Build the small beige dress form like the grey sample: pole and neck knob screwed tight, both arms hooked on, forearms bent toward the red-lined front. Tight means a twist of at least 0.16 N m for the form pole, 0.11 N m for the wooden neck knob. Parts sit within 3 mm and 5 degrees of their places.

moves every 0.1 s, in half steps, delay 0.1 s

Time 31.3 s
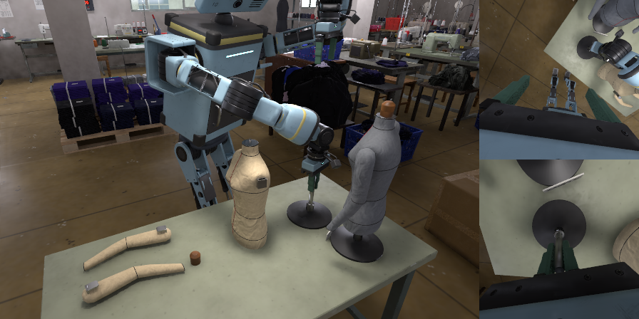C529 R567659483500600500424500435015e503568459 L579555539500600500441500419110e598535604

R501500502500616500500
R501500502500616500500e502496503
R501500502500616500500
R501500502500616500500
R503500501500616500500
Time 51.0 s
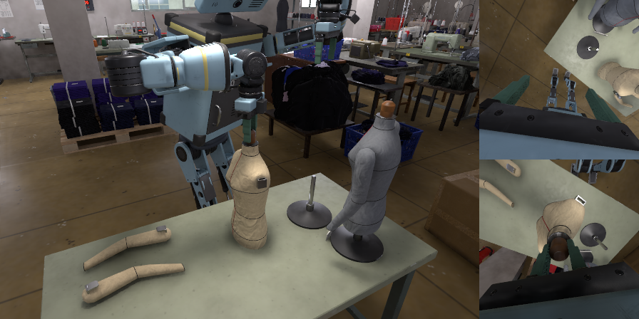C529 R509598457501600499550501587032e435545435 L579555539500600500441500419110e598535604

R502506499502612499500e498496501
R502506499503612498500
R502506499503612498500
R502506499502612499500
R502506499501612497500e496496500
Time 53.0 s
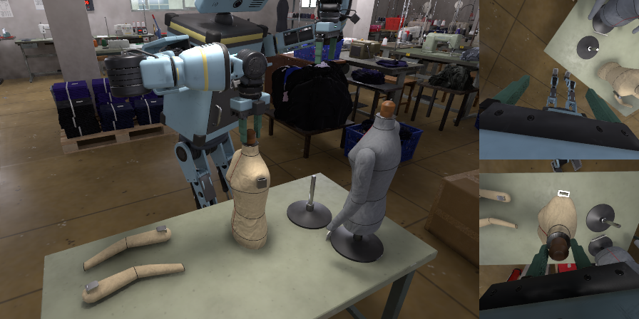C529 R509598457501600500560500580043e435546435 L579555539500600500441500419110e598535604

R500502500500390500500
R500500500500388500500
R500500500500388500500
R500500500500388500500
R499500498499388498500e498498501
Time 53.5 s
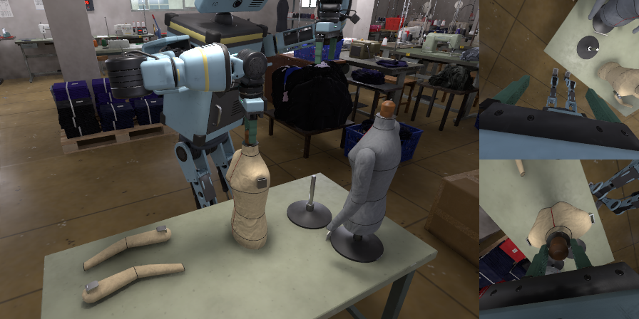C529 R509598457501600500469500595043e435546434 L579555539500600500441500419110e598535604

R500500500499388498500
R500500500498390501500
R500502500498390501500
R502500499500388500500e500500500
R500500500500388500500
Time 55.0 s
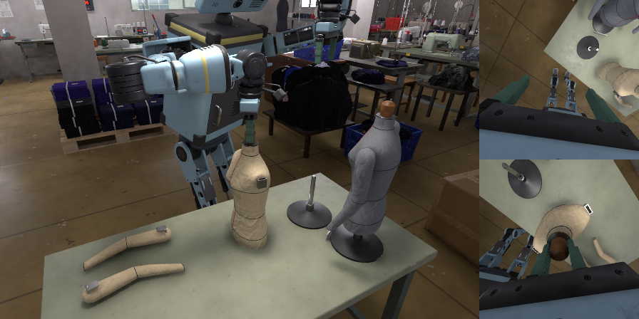C529 R509598457501600500489500401032e435549434 L579555539500600500441500419110e598535604

R500502500500550500500e501492502
R500506500500598500500
R500506500500614500500
R500506500501614502500
R500506500503616501500e500496500
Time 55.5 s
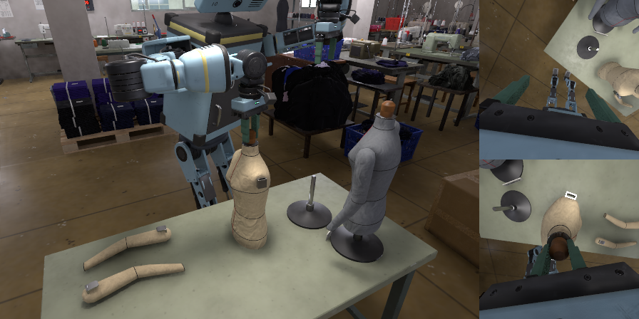C529 R509598457501600499428500431032e435548434 L579555539500600500441500419110e598535604

R500506500502616499500
R500506500502616499500
R500506500502616499500
R500506500502616499500e498496501
R500506500502616499500
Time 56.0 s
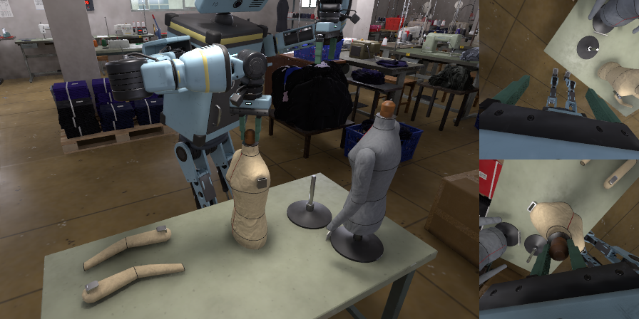C529 R509598457500600499406501534032e435547434 L579555539500600500441500419110e598535604

R500506500502616499500
R500506500502616499500e498498501
R500506500502616499500
R500506500502616499500
R500506500503616501500e500496500
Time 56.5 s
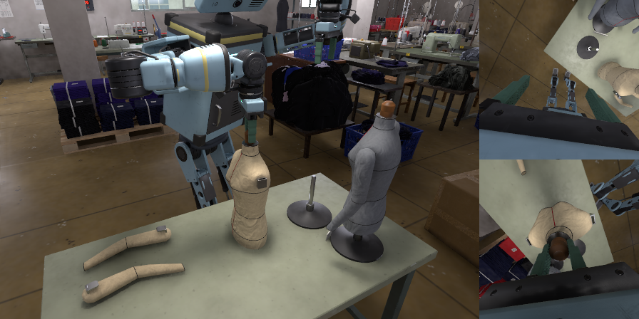C529 R509598457501600500489501599032e434546435 L579555539500600500441500419110e598535604

R500506500503616501500
R500506500503616501500
R500506500503616501500
R501506502502616499500e498496501
R501506502502616499500
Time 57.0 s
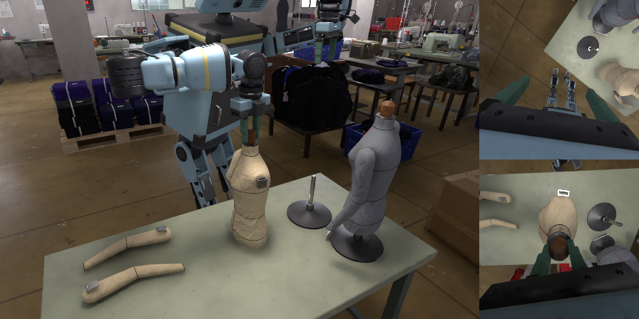C529 R509598457500600499584500554032e435546434 L579555539500600500441500419110e598535604

R501506502503616498500
R501506502503616498500
R500506500502616499500e498496501
R500506500502608499514
R500506500500566500511
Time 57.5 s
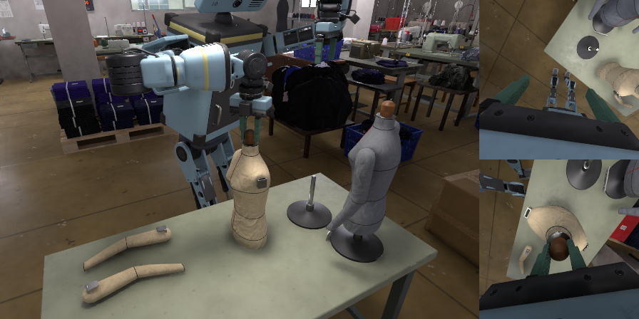C529 R509598457500600500586500449032e435544435 L579555539500600500441500419110e598535604

R500506500500522500500
hold
R500498500499492498500
R500496500499450498500
R500496500500406500500e500498500
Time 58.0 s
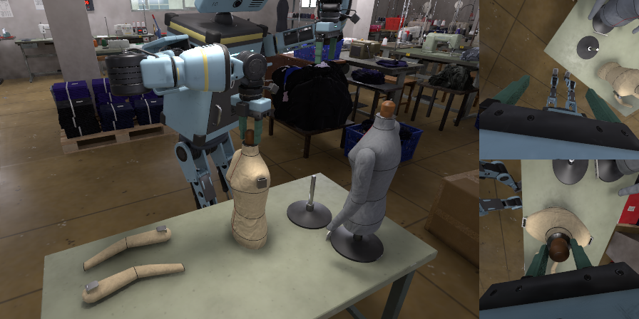C529 R509598457501600499580499440043e434545435 L579555539500600500441500419110e598535604

R500498500500388500500
R502498499498386501500
R500498500498384501500
R500500500500384500500e500500500
R500502500500384500500
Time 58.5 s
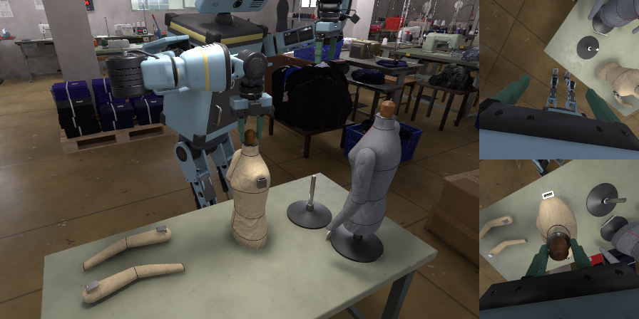C529 R509598457500600500591500541043e435545434 L579555539500600500441500419110e598535604

R500500500499384498500
R500500500499384498500e498502501
R500500500498384501500
R500500500498384501500
R500502500500384500500e500502500
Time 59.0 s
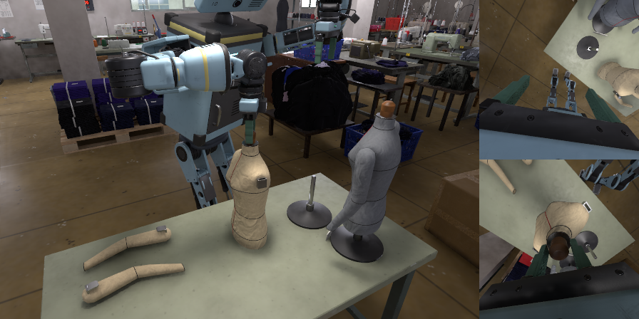C529 R509598457500600500504500600043e435546435 L579555539501600500441500419110e598534604

R500500500500386500500
R500500500500386500500
R500500500500384500500
R500500500499384498500e498498501
R500500500499384498500
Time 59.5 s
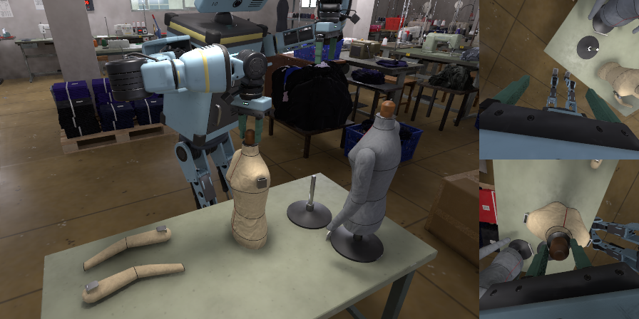C529 R509598457501600500412500548043e435547434 L579555539500600500441500419110e598535604

R500500500498384501500
R500502500498384501500
R500500500500386500500e500500500
R500500500500384500500
R500500500498384501500
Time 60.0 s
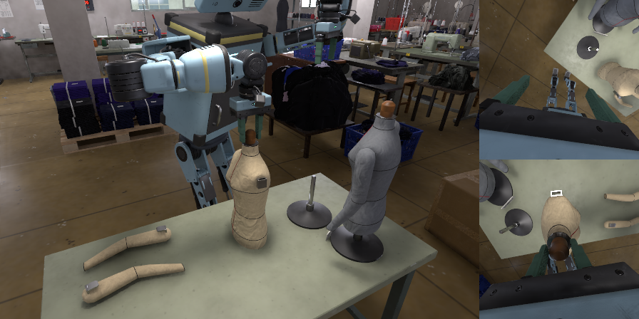C529 R509598457501600500418501443043e435548434 L579555539500600500441500419110e598535604

R500500500498386501500
R500500500500392500460e500498500
R500500500500434500460
R500500500500478500460
hold
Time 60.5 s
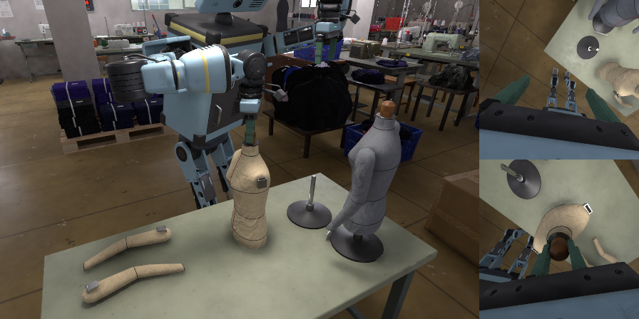C529 R509598457501600500489500401032e435548434 L579555539500600500441500419110e598535604

hold
hold
R500504500500550500500
R500506500500598500500
R500506500500614500500
R500506500502616499500e498496501
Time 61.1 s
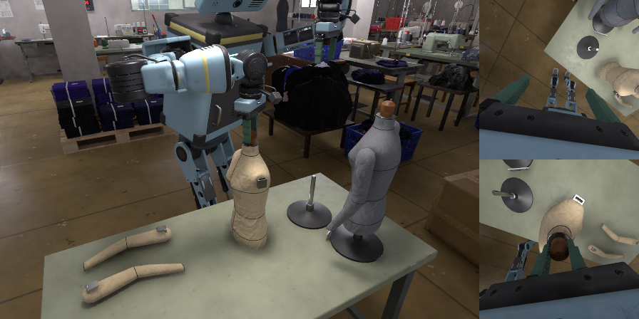C529 R509598457501600500445500417031e435548434 L579555539500600500441500419110e598535604

R500506500502616499500
R500506500502618499500
R501506502502618499500e500500500
R501506502502616499500
R501506502502616499500
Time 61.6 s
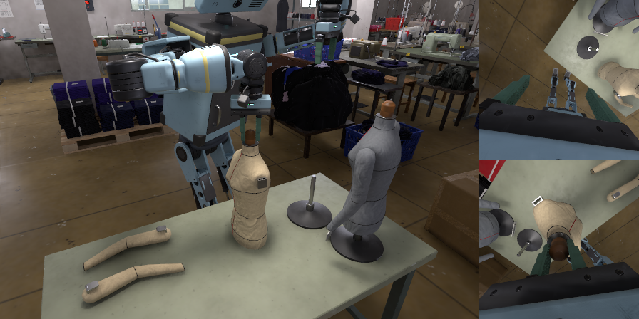C529 R509598457500600499401500513031e435547434 L579555539500600500441500419110e598535604

R500506500502616499500e498498501
R500506500502618499500
R501506502502618499500e498496501
R501506502502616499500
R501506502502616499500
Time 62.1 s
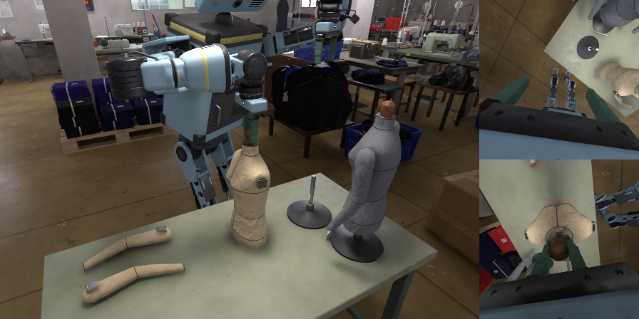C529 R509598457501600500467501594031e435547434 L579555539500600500441500419110e598535604

R500506500502618499500e498496501
R500506500502616499500
R500506500503618501500
R500506500503618501500
R502506499502616499500e500498500
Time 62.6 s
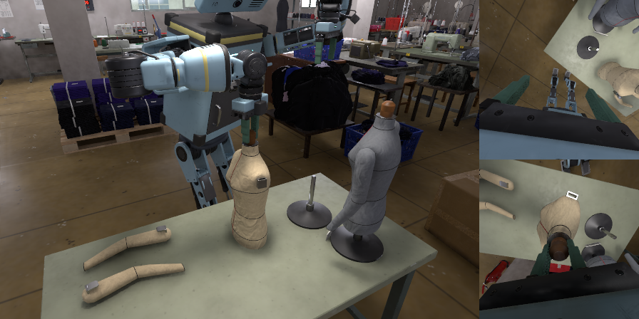C529 R509598457500600499570500572031e435546435 L579555539500600500441500419110e598535604

R502506499502616499500
R502506499502618499500
R500506500502618499500e498498501
R500506500501616497500
R500506500501610497514
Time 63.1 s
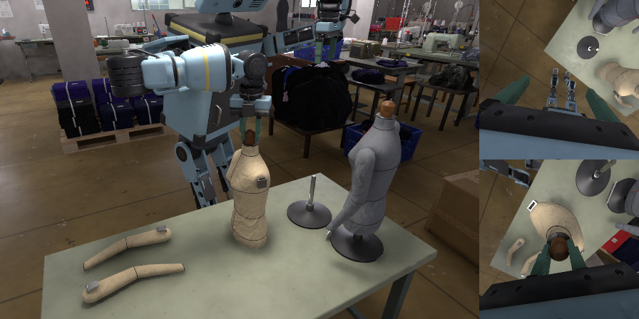C529 R509598457500600499595500469031e435545435 L579555539500600500441500419110e598535604

R500506500502568499511e498496501
R502506499502524499500
R502500499
hold
hold
R500498500499452498500
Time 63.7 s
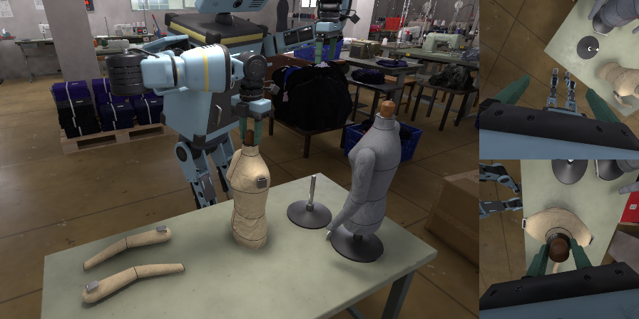C529 R509599457500600500575500434042e435544435 L579555539500600500441500419110e598535604

R500494500499406498500
R500496500498392501500
R500500500498392501500e503496501
R500502500500392500500
R500500500500392500500
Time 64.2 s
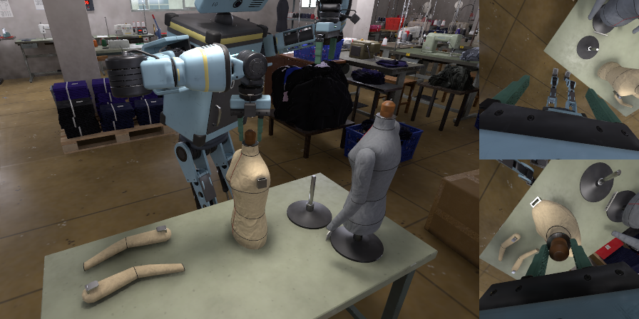C529 R509598457500600500600500505042e435545435 L579555539500600500441500419110e598535604

R500502500498392501500
R500500500499392498500
R500500500499392498500e496498500
R500500500500390500500
R500500500500390500500
